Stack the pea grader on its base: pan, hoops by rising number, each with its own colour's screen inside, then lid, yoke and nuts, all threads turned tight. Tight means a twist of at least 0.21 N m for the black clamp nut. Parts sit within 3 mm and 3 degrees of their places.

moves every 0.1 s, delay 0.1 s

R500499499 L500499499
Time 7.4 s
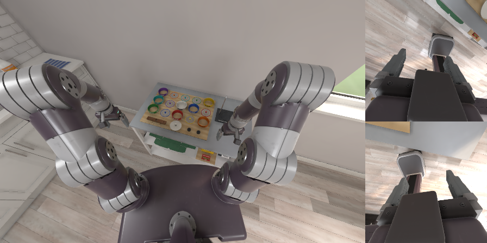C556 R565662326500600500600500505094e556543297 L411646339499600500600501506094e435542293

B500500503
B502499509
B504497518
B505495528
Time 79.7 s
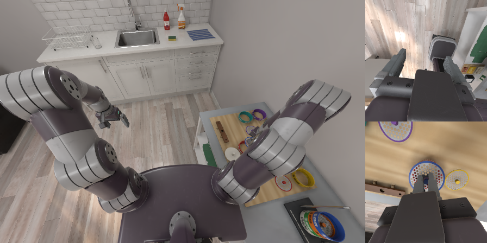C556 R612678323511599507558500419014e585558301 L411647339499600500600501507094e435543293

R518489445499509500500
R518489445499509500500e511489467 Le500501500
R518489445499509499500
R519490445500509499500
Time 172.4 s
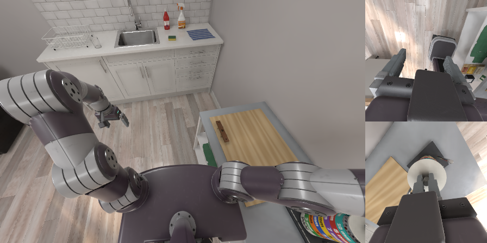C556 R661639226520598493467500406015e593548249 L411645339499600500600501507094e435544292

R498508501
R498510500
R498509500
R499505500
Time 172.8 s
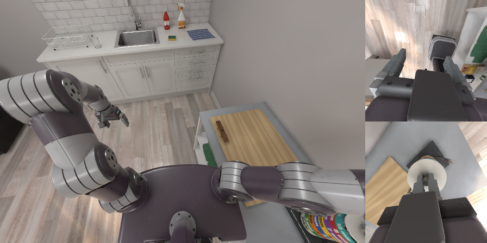C556 R660642227519598493467500406015e594549249 L411645339499600500600501507094e435544291

hold
hold
R499499500
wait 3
R498499500
hold
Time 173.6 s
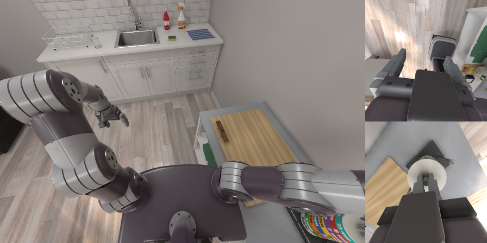C556 R660644227520598493467500406015e595549249 L411645339499600500600501507094e435544292

R499499500
hold
hold
R499499500500500500511
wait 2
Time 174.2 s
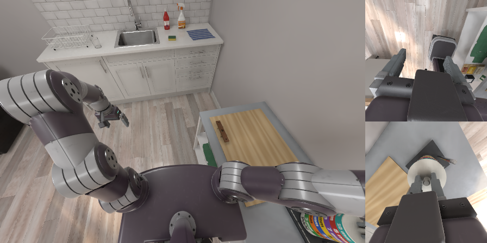C556 R660644227519598493467500406026e595549249 L411645339499600500600501507094e435544292

hold
R499493500
R499482500
R495477499
R487480498500499500500
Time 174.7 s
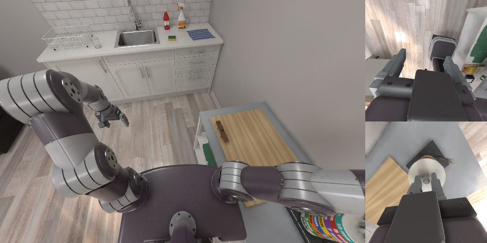C556 R660641226520598493467500406026e593548249 L411645339499600500600501507094e435544292

R479487501500497500500
R473493508499495501500
R471497520499492502500
R471499533499487502500
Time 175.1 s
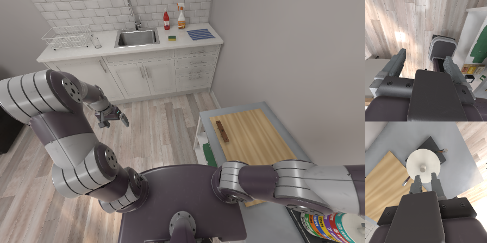C556 R651635229520598493472499404026e584541253 L411645339499600500600501507094e435544292

R472500541499483502526
R473500543499481503500
R474502543499480503500
R475506541500481503500
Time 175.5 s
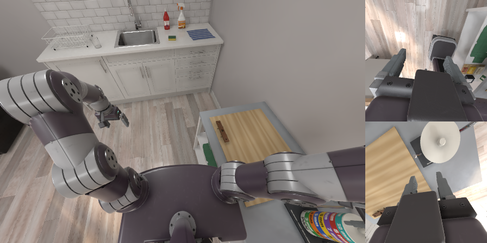C556 R641635243518598495493496400052e577537258 L411645339499600500600501507094e436544291

R476510540500481503500
R476513540500480503500
R476515540500480502500
R476516540500481502500
